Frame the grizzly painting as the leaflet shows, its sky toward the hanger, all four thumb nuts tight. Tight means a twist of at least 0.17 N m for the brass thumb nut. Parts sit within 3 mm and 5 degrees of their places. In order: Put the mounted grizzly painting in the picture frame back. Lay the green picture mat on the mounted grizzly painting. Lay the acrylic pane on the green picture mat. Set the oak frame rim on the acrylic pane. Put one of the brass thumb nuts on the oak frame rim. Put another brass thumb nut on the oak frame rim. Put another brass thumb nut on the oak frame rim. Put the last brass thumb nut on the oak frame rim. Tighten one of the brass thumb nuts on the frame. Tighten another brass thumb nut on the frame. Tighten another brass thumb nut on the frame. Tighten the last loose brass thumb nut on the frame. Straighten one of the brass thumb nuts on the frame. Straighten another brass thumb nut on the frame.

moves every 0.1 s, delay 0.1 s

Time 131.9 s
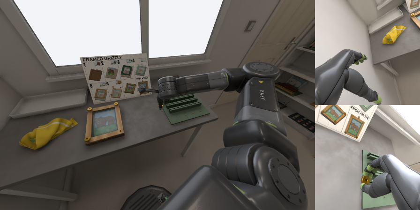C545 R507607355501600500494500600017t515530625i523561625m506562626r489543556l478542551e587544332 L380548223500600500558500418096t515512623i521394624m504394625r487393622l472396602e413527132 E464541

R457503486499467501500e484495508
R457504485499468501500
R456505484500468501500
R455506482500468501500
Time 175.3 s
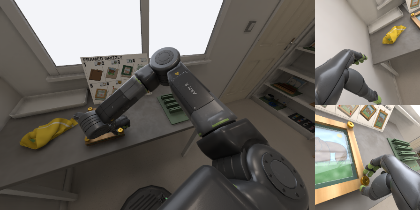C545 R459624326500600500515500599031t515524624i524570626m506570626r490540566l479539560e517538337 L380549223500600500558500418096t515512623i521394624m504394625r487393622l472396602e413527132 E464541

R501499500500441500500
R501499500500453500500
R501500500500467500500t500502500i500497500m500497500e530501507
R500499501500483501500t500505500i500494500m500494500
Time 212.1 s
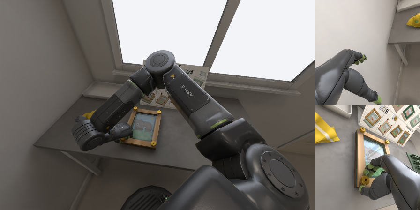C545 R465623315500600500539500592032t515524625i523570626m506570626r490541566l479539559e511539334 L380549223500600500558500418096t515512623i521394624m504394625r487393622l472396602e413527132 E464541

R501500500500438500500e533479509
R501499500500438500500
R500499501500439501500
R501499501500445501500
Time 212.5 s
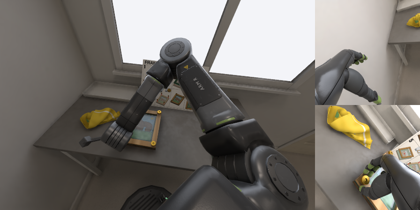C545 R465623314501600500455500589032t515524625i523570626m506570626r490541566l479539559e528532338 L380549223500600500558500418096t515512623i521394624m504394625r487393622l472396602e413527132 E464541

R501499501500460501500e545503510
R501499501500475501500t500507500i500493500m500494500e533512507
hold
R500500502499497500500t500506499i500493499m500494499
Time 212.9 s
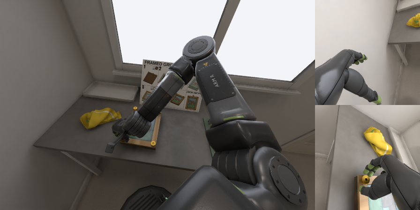C545 R465623314500600501417499556025t515527625i523567626m506567626r490541566l479539559e540534341 L380548223500600500558500418096t515512623i521394624m504394625r487393622l472396602e413527132 E464540

Rt500505499i500493499m500494499
R500499501t500501500i500498500m500495500
Rt500503499i500498499m500499500
Rt501509497i499496498m500498498r500500498l500500499
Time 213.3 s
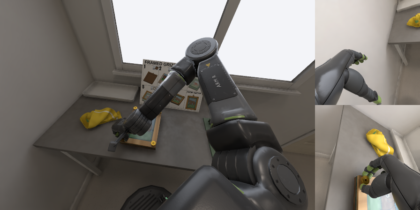C545 R465623314500600500417500555019t515528625i524563626m506563626r490541566l479539559e541533341 L380548223500600500558500418096t515512623i521394624m504394625r487393622l472396602e413527132 E464541

Rt501514496i499494498m500496497r500500497l501500497
R501500501500511500500
R500499501500532500500m500495498r500500497l501501497
R500499501500551500500i499494498r500500497
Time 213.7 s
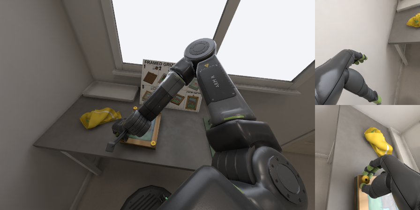C545 R465623314500600499428500570018t515530624i524562625m507563625r490541563l479539556e536535341 L380548223500600500558500418096t515512623i521394624m504394625r487393622l472396602e413527132 E464541

R500500501500558500500t501513496i499493498m499494498l500500498
R501499501500559500500t502514496r500500497l500500498e449516488
R501499501500559499500l500500498
R501499501500559499500r500501497l500501498e460509485
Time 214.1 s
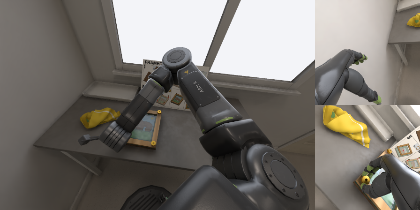C545 R465623314499600499502501600017t515530624i524561625m506563625r490541559l479540554e518542338 L380549223500600500558500419096t515512623i521394624m504394625r487393622l472396602e413527132 E464540

R501499501500559499500e466506485
R501499501500559499500
R502499501500559499500r500501498l500501498e483507492
R502499501500558500500e489503494
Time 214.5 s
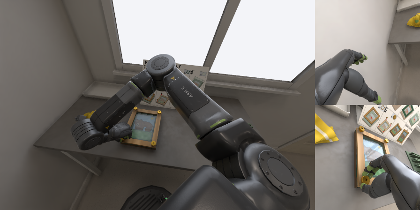C545 R465623315500600500575500566017t515530624i524561625m506563625r490542557l478541552e507546333 L380549223500600500558500418096t515512623i521394624m504394625r487393622l472396602e413527132 E464540

R502499500500558500500
R501499500500558500500
R501499500500559500500
R501499500500559501500
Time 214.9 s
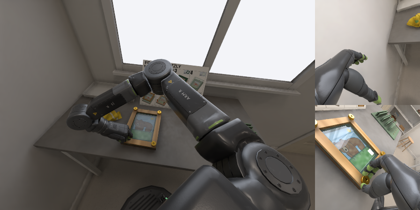C545 R465624315500600500600500490017t515530624i524561625m506563625r490542556l478542551e508550334 L380549223500600500558500419096t515512623i521394624m504394625r487393622l472396602e413527132 E464541

R501499500500559501500e523507512
R501499500499558501500t502512497i499495499r499501500
R501499500499558500500t502510498i499496499m500496499
R501499500500558500500m500496498
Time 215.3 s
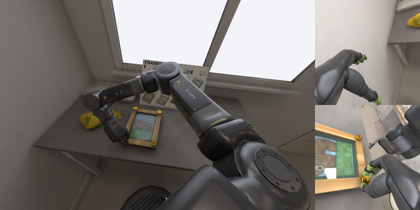C545 R465624314500600500560500420017t515530624i524562626m506563625r490543556l478542551e519553339 L380549223500600500558500418096t515512623i521394624m504394625r487393622l472396602e413527132 E464541

R501499500500558500500
R501499500500559501500
R501499500500558501500
R501499500500559501500
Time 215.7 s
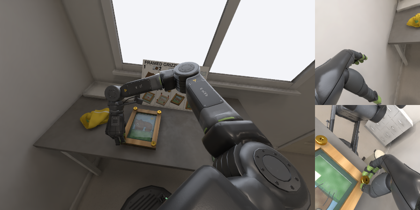C545 R465624314500600501482501402017t515530625i524562626m506563625r490543556l478542551e539553343 L380549223500600500558500418096t515512623i521394624m504394625r487393622l472396602e413527132 E464541

R500499500500557501500
R500499500499549501500
R500498500499527501500t502512496i499494498m500494498
R500498500499510501500t502510497i499495498m500495498
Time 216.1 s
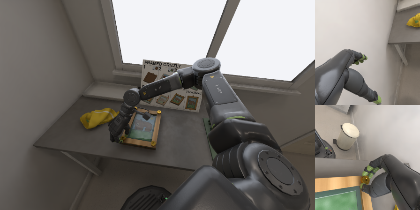C545 R465624314500600500427500431017t515530625i524562625m506563625r490543556l478542551e552548343 L380549223500600500558500418096t515512623i521394624m504394625r487393622l472396602e412527132 E464541

R499499500
hold
Rt501508498i499496499m500496499
Rt500504499i500499500m500499500
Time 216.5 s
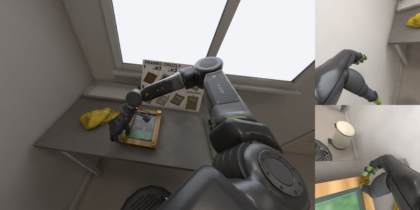C545 R465623314500600500426499432018t515529625i524562625m506563625r490543556l478542551e552548343 L380549223500600500558500418096t515512623i521394624m504394625r487393622l472396602e413527132 E464541

Rt499500500i500501500m500501500
Rt500499500i500501500m500501500
Rt500499500i500502500m500502500
Rt500499500i500503500m500503500
Rt500496500i500505500m500505500
Rt500496499i500505500r500500503l500499501
Ri500504500m500503500r500499504l500498505
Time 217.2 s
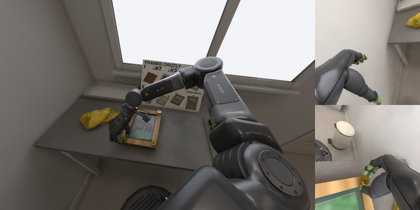C545 R465623314499600500426499432027t515525625i524566625m506568625r490543556l478542551e552548343 L380549223500600500558500418096t515512623i521394624m504394625r487393622l472396602e413527132 E464541

Rt500499500r500498507l500499504
R501500501500499500500l501499506
R501500501500482500500r500500503
R500500501501461499500r500500502l501499504
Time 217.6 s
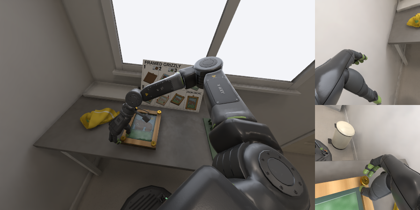C545 R465623314500600500428500431031t515523624i524569625m506570625r490541563l478540557e551549343 L380549223500600500558500418096t515512623i521394624m504394625r487393622l472396602e413527132 E464541

R499500500500446500500r500500502l500500502
R499500500500441500500
R500500500500438500500r500499501
R500499500500438499500
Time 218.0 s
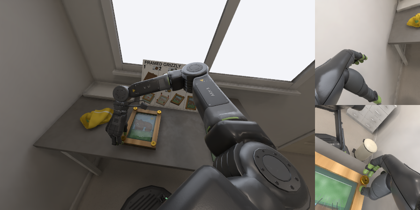C545 R465624314499600500494500400031t515523625i524569625m506570625r490541565l478539559e534555342 L380549223500600500558500418096t515512623i521394624m504394625r487393622l472396602e413527132 E464541

R500499500500437499500
R501499500501437499500
R502500500501438500500e458491484
R501499501501437500500
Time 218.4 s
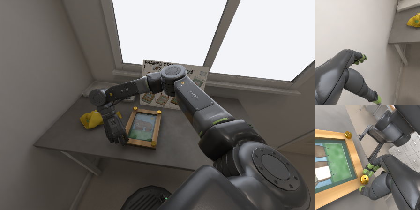C545 R465624314499600499573500431031t515523625i524569625m506570625r490540566l478539560e515554337 L380549223500600500558500419096t515512623i521394624m504394625r487393622l472396602e413527132 E464541

R501499501501437500500
R501499501501438500500
R501499501501438500500
R501499501501438500500
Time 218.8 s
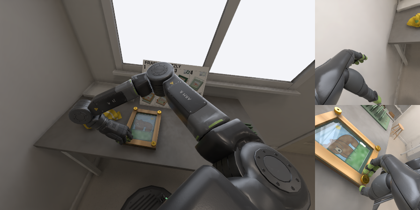C545 R465624315499600499599501511031t515523625i524569625m506570625r490540566l478539560e507550334 L380549223500600500558500419096t515512623i521394624m504394625r487393622l472396602e413527132 E464541

R501500500501438500500e499481498
R501499500501438500500
R501499500501438500500
R501499501500437500500
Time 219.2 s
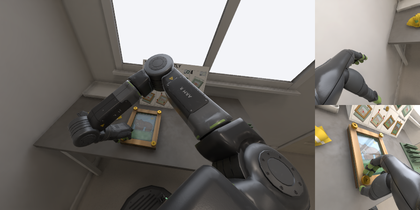C545 R465623314500600500555500583031t515523625i524569625m506570625r490540566l478539560e509542334 L380549223500600500558500418096t515512623i521394624m504394625r487393622l472396602e413527132 E464541

R501499501500438500500
R501499501500438500500e535479509
R501499500500438500500
R501499500500438501500
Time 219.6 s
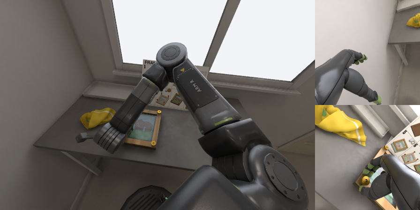C545 R465624314501600500472500596031t515523625i524569625m506570625r490540566l478539560e523534338 L380549223500600500558500418096t515512623i521394624m504394625r487393622l472396602e413527132 E464541

R501500500500448501500e552496510
R501499501500463501500t500501500e542507508
R500499501499479500500t500506500i500495500m500495500e528511506
hold
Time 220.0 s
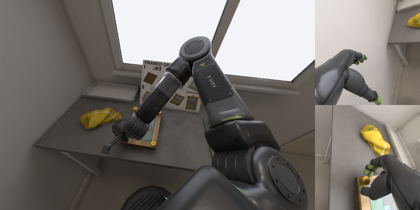C545 R465624314500600501419500559031t515524625i524569625m506569625r490540566l478539560e539535341 L380549223500600500558500418096t515512623i521394624m504394625r487393622l472396602e412527132 E464540

R500500501499498501500t500506500i500495500m500495500
R500499501500500501500t499500500i500495500m500495500
Ri500495500m500495500
Rt500500499i500495500m500495500
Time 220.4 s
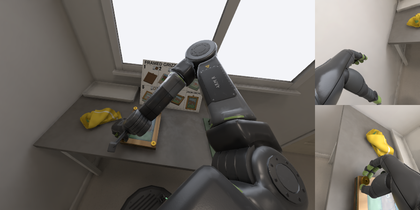C545 R465623314500600500417500555021t515527625i524562625m506563625r490540566l478539560e541535341 L380549223500600500558500418096t515512623i521394624m504394625r487393622l472396602e413527132 E464541

R501500501500515500500t500503500i500499500m500499500
R501500501499537500500t501509498i499498499m500498499r500500499
R501500501499553500500t501514496i499496498m500496497r500500497l501500497e450513493
R500500501500559500500t502516495i498493497m499492496
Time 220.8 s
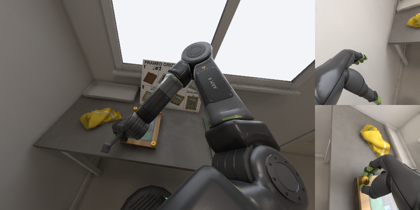C545 R465623314500600499439500579018t515529625i524561625m506563626r490540565l478539559e530539341 L380549223500600500558500418096t515512623i521394624m504394625r487393622l472396602e413527132 E464541

R500500501501559499500t501514496i499494498r500500497
R501499501500560499500r500500497l501501498e456517487
R501499500500559499500l501501498e461507485
R501499500500559500500r500500497l500500498
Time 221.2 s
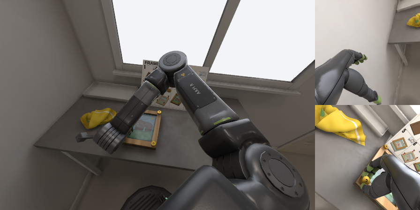C545 R465624314499600499516501599016t515530624i524560625m506562625r490540561l479540556e513544336 L380549223500600500558500418096t515512623i521394624m504394625r487393622l472396602e413527132 E464540

R501499500500559499500l500500498e477505489
R501499500500558500500m500491496r500501497l500500498e481503490
R500499500500559500500
R500499499500559500500i498494498r500501498l500501498
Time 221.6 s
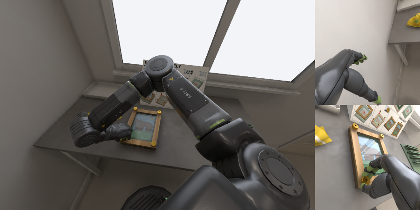C545 R465624315500600500583500555016t515530624i524560625m506563625r490540558l479540553e506547333 L380549223500600500558500419096t515512623i521394624m504394625r487393622l472396602e413527132 E464540

R500499499499559500500
R500499500499559500500e512512507
R501499500500558501500i499493498r500501499l500501499
R500499500500559501500t501510497i499494498m500492497
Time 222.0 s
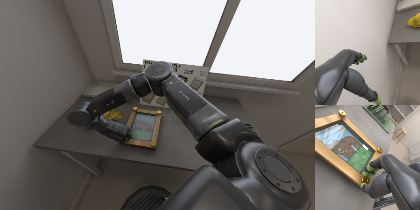C545 R465624314500600500597500476016t515531624i523561625m506563625r490541557l478541552e510552335 L380549223500600500558500418096t515512623i521394624m504394625r487393622l472396602e413527132 E464541

R501499500500559501500t501512497i499493498m500491497r500501499
R500499500499559500500t501508498i499495498m500493497r500502499
R501499500499558500500i499495499
R501499501500558500500
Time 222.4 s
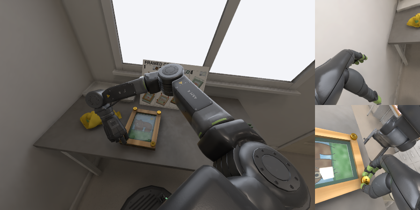C545 R465624314500600500548500412017t515530624i524561625m507562625r490543556l478542551e524555341 L380549223500600500558500418096t515512623i521394624m504394625r487393622l472396602e413527132 E464541

R501499501500558501500t500510498
R501499501500559501500t500511497i499494498m499492497
R501499501500558501500t501513497
R501499502500557500500t501513496i499493497m499491496
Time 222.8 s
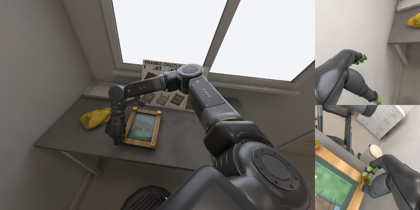C545 R465624314500600500468500405017t515530624i524560625m506563625r490543556l478542551e545554344 L380549223500600500558500418096t515512623i521394624m504394625r487393622l472396602e413527132 E464541

R501499501500545501500i499494498
R501499501500523501500
hold
Rt502511497
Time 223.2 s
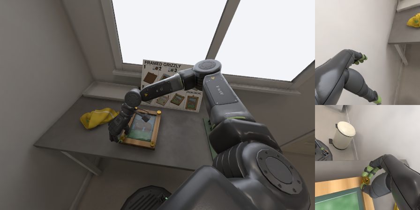C545 R464624314500600500426500432016t514530624i524560625m506563625r490543556l478542551e552550343 L380549223500600500558500418096t515512623i521394624m504394625r487393622l472396602e413527132 E464541

Rt501508498i499496499m500493497
Rt501506499i499497499m500494498
Rt500502500i500499500m500498500
Rt500500499i501500500m500501500
Rt500499500i500501500
Rt500498499i500502499m500502499
R501499500t500498500i499502499m500502499
Rt500495500i500507500m500505500r500499501l500499501
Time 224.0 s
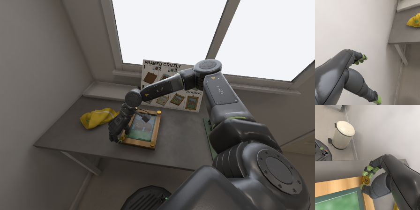C545 R465624314500600500427500432021t514528624i524563625m506565625r490543556l478542551e553550343 L380549223500600500558500418096t515512623i521394624m504394625r487393622l472396602e413527132 E464541

Rr500499502
Rr500498506l501498505
Rt501499500r500499504l501499503
R501500501500497500500r500498506l501499506
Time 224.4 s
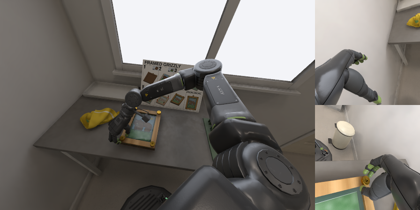C545 R465623314500600500427500432031t514524624i524569625m506570626r490541560l478540554e553550343 L380549223500600500558500418096t515512623i521394624m504394625r487393622l472396602e413527132 E464541

R500501502500479500500m501500500r500499505
R500501502500458500500l500499504
R499500501500444500500
R499499500500440500500r500500501
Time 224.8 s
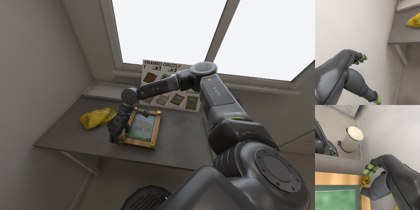C545 R465624315500600500457500410031t515524624i524569625m507570626r490540565l479539559e543555343 L380549223500600500558500418096t515512623i521394624m504394625r487393622l472396602e412527132 E464541

R500499500500438500500
R501500500500437499500
R501499500501438499500e447496486
R501499500501438500500
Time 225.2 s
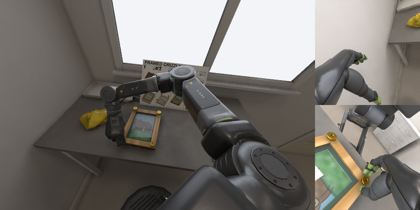C545 R465624314499600499541500409031t515524624i524569625m507570626r490540566l478539560e522556340 L380549223500600500558500418096t515512623i521394624m504394625r487393622l472396602e413527132 E464541

R501499501501437500500
R501500501501438499500
R501499501501438500500e473487487
R501499501501437500500e477474487
